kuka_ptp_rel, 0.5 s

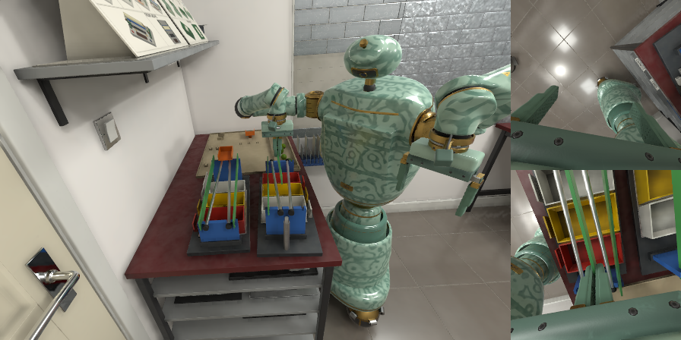R joints 100 44 -66 128 -129 136 -18, 393 -163 186, 2 3 -100, 79 -61 0, 3. L joints 13 138 8 123 160 -84 53, 384 331 249, 1 0 -100, 0 -100 0, 110. Torso joints 237. Base. Camera 936 457 592, -50 -71 -50, -80 60 -6

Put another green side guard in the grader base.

R: PTP_REL {A1 -0.64, A2 -18.40, A3 -4.38, A4 -7.95, A5 -5.58, A6 -3.02, A7 12.31}
R: GRIP(0.0)
L: PTP_REL {A1 -0.04, A2 0.10, A3 0.10, A4 0.02, A5 0.06, A6 0.03, A7 0.06}
